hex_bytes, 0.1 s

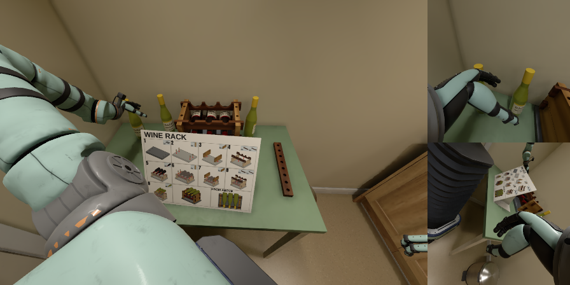R 467 448 56, 0 100 1, -82 -1 57, 28, tips 13 19 104, 19 60 105, 5 59 106. L -329 409 579, 61 67 42, 60 -4 -80, 76, tips 13 5 105, 20 -83 106, 6 -83 106. Base. Head 42 46. Camera 638, -1 73 68, 100 2 0

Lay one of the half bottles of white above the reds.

800800800800800800A6080080080080080080080080080070B7667FF86F8507B3101800800800800800800800800800800800800800800
